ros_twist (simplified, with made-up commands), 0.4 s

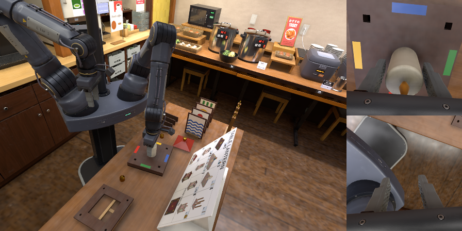R 241 -121 312, 0 1 -100, 76 -66 0, 42. L 409 69 63, 0 0 -100, 60 -80 0, 56. Base. Camera 928 -292 772, -59 53 -61, 60 79 11

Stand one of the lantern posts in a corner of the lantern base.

right_twist: {linear: {x: 0.000, y: 0.000, z: 0.000}, angular: {x: 0.00, y: 0.00, z: 0.00}}
right_gripper: {position: 0.042}
left_twist: {linear: {x: 0.001, y: 0.000, z: 0.048}, angular: {x: 0.00, y: 0.00, z: 0.00}}
left_gripper: {position: 0.064}
cmd_vel: {linear: {x: 0.000, y: 0.000}, angular: {z: 0.000}}
